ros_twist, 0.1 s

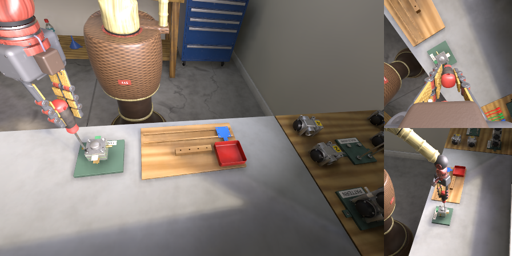R 635 -51 256, 3 -1 -100, 92 -39 3, 31. Camera 952 172 601, -61 17 -77, 12 98 13

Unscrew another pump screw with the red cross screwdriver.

twist: {linear: {x: 0.004, y: -0.007, z: 0.000}, angular: {x: 0.02, y: -0.02, z: -2.21}}
gripper: {position: 0.022}
